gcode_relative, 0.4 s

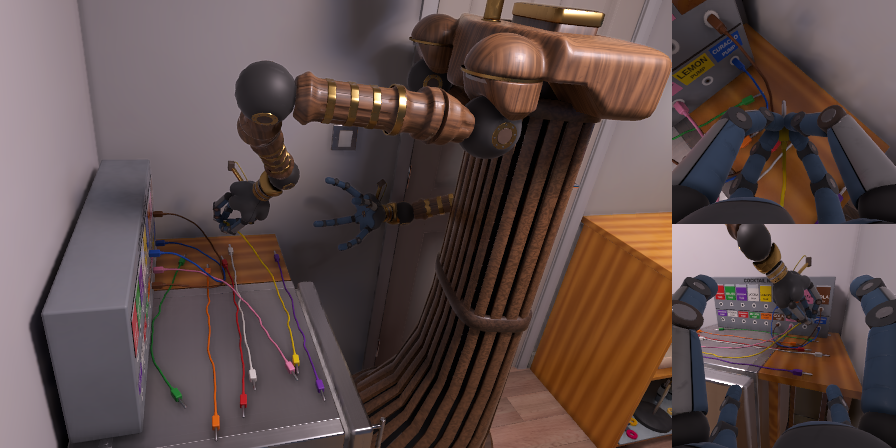R 318 -181 155, 88 45 17, 44 -59 -68, 195, tips 0 -110 179, 109 0 179, 0 109 179, -109 0 179. L 654 -117 143, 59 -38 -71, 4 -87 50, 11, tips 0 13 176, 12 0 175, 3 -18 177, -17 4 177. Base. Camera 485 1170 810, -11 -88 -45, -99 7 10

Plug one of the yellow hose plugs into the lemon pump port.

T2 G91 G1 X52.3 Y30.7 Z-6.2 A0.5 B0.5 C16.3 S0.0
